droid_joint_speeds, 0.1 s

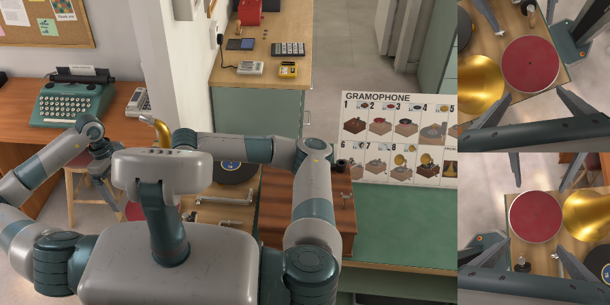R joints 79 7 -81 109 -105 88 26, 485 137 936, 7 23 -97, 96 -27 0, 122. L joints 54 56 -47 112 -92 100 -56, 529 312 914, -6 -24 -97, -97 26 0, 119. Torso joints 690. Base. Camera -389 -190 1940, 74 13 -66, 12 -99 -6

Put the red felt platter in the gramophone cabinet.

[-0.03, -0.01, -0.02, -0.02, -0.03, -0.02, -0.01, 0.05, 0.00, 0.00, 0.00, 0.00, 0.00, 0.00, 0.00, 0.07, 0.000, 0.000, 0.000, 0.00]
